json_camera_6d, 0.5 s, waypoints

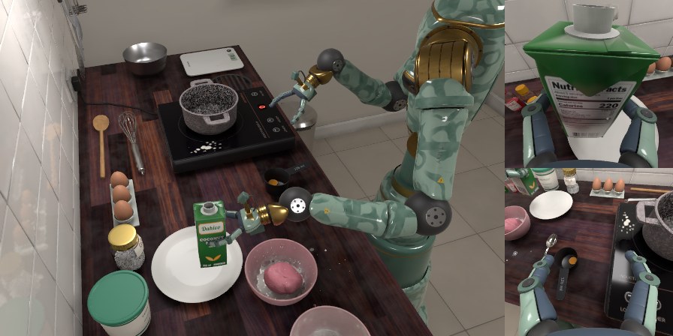R 77 -140 1020, -69 72 6, -55 -57 61, 76, tips 0 -44 96, 0 44 97. L -79 123 780, -95 31 0, -17 -54 83, 48, tips 0 28 96, 0 -31 97. Camera 773, 0 -73 -68
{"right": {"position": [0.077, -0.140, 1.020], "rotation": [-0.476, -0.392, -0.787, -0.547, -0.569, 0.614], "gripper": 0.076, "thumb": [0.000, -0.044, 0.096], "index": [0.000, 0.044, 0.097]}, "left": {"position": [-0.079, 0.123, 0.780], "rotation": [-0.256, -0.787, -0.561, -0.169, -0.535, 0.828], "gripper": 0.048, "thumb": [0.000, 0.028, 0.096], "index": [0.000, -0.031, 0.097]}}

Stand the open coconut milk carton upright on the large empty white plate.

{"right": {"position": [0.076, -0.140, 1.021], "rotation": [-0.476, -0.392, -0.787, -0.547, -0.569, 0.614], "gripper": 0.076, "thumb": [0.000, -0.044, 0.096], "index": [0.000, 0.044, 0.097]}, "left": {"position": [-0.116, 0.140, 0.832], "rotation": [-0.228, -0.662, -0.714, -0.328, -0.638, 0.696], "gripper": 0.033, "thumb": [0.000, 0.005, 0.090], "index": [0.000, 0.004, 0.086]}}
